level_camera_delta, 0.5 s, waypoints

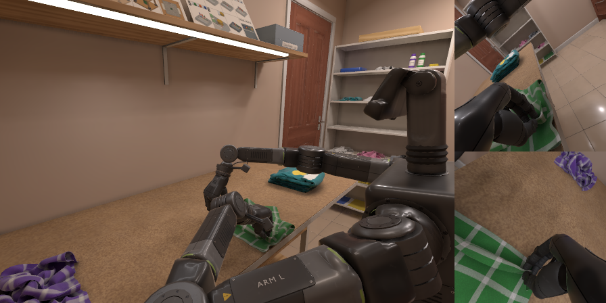R -23 429 780, 18 97 16, -73 24 -64, 0, tips 16 43 122, 20 57 125, 4 56 124, -12 53 121, -27 55 109. L 120 430 629, 20 95 23, -63 31 -72, 0, tips 15 -45 122, 21 -57 125, 4 -53 123, -12 -52 122, -28 -53 109. Base. Camera 468, 0 24 97, 100 0 0

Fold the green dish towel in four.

R492504493495500505506t499492502i500503500m500504501r500507500l500507500 L500500500498500501500t502493497i499509497m500500500r500499500l500499500 B500500500
